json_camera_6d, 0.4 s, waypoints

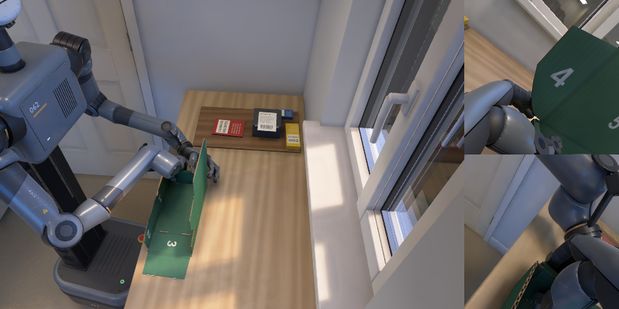R -217 86 1329, 0 67 74, 9 -74 67, 5, tips 17 36 122, 25 58 124, 6 57 124, -14 59 120. L -113 82 1285, 7 85 -52, -99 3 -10, 38, tips 28 -33 123, 26 -76 124, 6 -98 125, -17 -99 121. Base. Camera 1896, 0 -67 -74
{"right": {"position": [-0.217, 0.086, 1.329], "rotation": [-0.996, -0.065, 0.066, 0.093, -0.735, 0.672], "gripper": 0.005, "thumb": [0.017, 0.036, 0.122], "index": [0.025, 0.058, 0.124], "middle": [0.006, 0.057, 0.124], "ring": [-0.014, 0.059, 0.120]}, "left": {"position": [-0.113, 0.082, 1.285], "rotation": [0.068, -0.527, -0.847, -0.995, 0.027, -0.097], "gripper": 0.038, "thumb": [0.028, -0.033, 0.123], "index": [0.026, -0.076, 0.124], "middle": [0.006, -0.098, 0.125], "ring": [-0.017, -0.099, 0.121]}, "base": [0.000, 0.000, 0.000]}

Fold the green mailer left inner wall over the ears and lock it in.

{"right": {"position": [-0.215, 0.087, 1.330], "rotation": [-0.996, -0.066, 0.065, 0.093, -0.735, 0.672], "gripper": 0.000, "thumb": [0.019, 0.042, 0.120], "index": [0.024, 0.054, 0.122], "middle": [0.006, 0.053, 0.123], "ring": [-0.014, 0.059, 0.120]}, "left": {"position": [-0.111, 0.083, 1.286], "rotation": [0.065, -0.529, -0.846, -0.995, 0.029, -0.094], "gripper": 0.037, "thumb": [0.017, -0.034, 0.123], "index": [0.026, -0.075, 0.124], "middle": [0.006, -0.098, 0.124], "ring": [-0.018, -0.099, 0.121]}, "base": [0.000, 0.000, 0.000]}
